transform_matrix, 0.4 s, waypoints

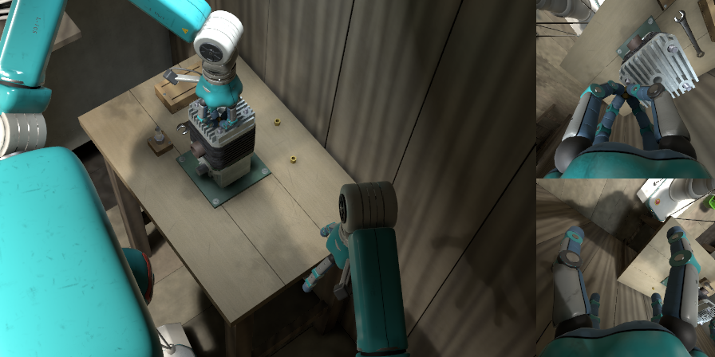R 453 -160 318, 0 0 -100, -1 100 0, 126, tips 0 -73 123, 72 0 123, 0 72 123, -72 0 123. L 404 231 265, -5 -6 -100, -23 97 -5, 9, tips 0 11 122, 11 0 122, 0 -11 122, -11 0 122. Base. Camera 94 -497 1399, 26 43 -86, 89 -45 4
right matrix: -1.000 -0.005 -0.002 0.453 -0.005 1.000 0.000 -0.160 0.002 0.000 -1.000 0.318; gripper: 0.126; thumb: 0.000 -0.073 0.123; index: 0.072 0.000 0.123; middle: 0.000 0.072 0.123; ring: -0.072 0.000 0.123
left matrix: -0.972 -0.232 -0.046 0.404 -0.230 0.971 -0.060 0.231 0.058 -0.048 -0.997 0.265; gripper: 0.009; thumb: 0.000 0.011 0.122; index: 0.011 0.000 0.122; middle: 0.000 -0.011 0.122; ring: -0.011 0.000 0.122
base: 0.000 0.000 0.000

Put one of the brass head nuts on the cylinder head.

right matrix: -1.000 0.000 -0.001 0.454 0.000 1.000 0.000 -0.159 0.001 0.000 -1.000 0.318
left matrix: -0.957 -0.286 -0.051 0.404 -0.283 0.957 -0.063 0.231 0.067 -0.046 -0.997 0.264; gripper: 0.000; thumb: 0.000 0.002 0.117; index: -0.002 0.000 0.114; middle: 0.000 0.004 0.114; ring: 0.002 0.000 0.115
